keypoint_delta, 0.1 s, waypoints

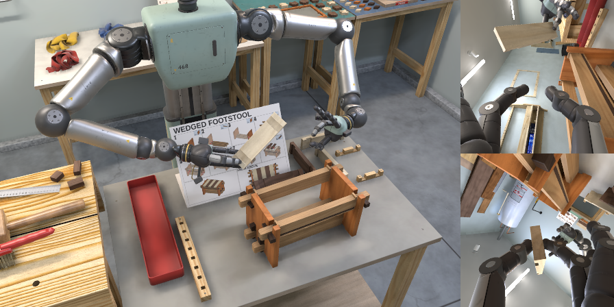R -7 893 1008, 98 9 -17, 8 60 80, 9, tips 0 -14 144, 23 77 145, 0 13 146, -23 84 143. L 253 877 1092, -76 -12 -64, -7 99 -9, 23, tips 0 21 145, 23 -102 129, 0 -20 147, -23 -103 129. Base. Camera 1995, -2 65 76, 100 3 0

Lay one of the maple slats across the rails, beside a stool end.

R507513502502494511502473503t500528483i500501500m500458470r500505497 L500500501501495499500504498t500500500i500500500m500500500r500499500 B500500500
